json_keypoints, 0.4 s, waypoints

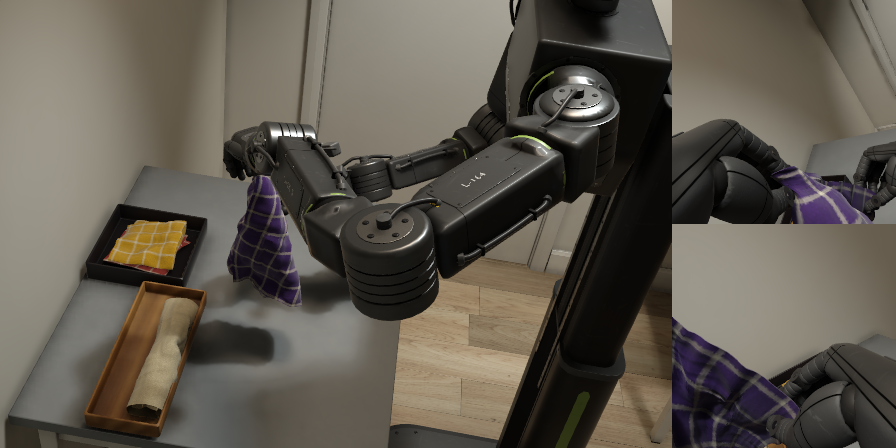R 486 -5 201, 55 69 -47, 79 -62 1, 0, tips 13 37 102, 18 47 105, 3 47 103, -11 44 102, -23 45 92. L 479 75 358, 7 -28 -96, -61 75 -26, 0, tips 12 -42 100, 19 -44 105, 4 -45 104, -10 -41 102, -23 -43 92. Base. Camera 286 1093 1111, 5 -78 -63, -98 -15 11
{"right": {"points": [419.7, -88.4, 257.1, 477.8, 0.7, 200.5, 493.5, -11.7, 200.8], "thumb": [13.3, 36.6, 102.0], "index": [17.7, 46.9, 104.7], "middle": [3.2, 46.7, 103.2], "ring": [-10.7, 43.7, 102.4], "little": [-23.0, 45.2, 91.9]}, "left": {"points": [470.4, 108.9, 472.5, 472.6, 82.9, 354.9, 484.8, 67.9, 360.2], "thumb": [11.8, -42.3, 100.4], "index": [18.7, -44.0, 104.7], "middle": [4.0, -44.9, 104.0], "ring": [-10.5, -41.4, 102.2], "little": [-23.0, -42.6, 92.1]}, "base": [0.0, 0.0, 0.000]}

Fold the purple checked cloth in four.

{"right": {"points": [440.0, -126.2, 287.3, 478.7, -40.6, 212.0, 496.3, -50.1, 212.9], "thumb": [15.2, 49.0, 96.3], "index": [17.0, 37.4, 100.8], "middle": [3.3, 44.9, 102.3], "ring": [-10.6, 43.6, 102.3], "little": [-22.9, 46.1, 91.9]}, "left": {"points": [472.0, 103.3, 454.4, 475.8, 80.2, 336.3, 490.6, 67.5, 341.0], "thumb": [14.4, -50.9, 96.5], "index": [17.1, -35.3, 100.8], "middle": [3.7, -42.2, 102.5], "little": [-23.0, -42.5, 92.1]}}
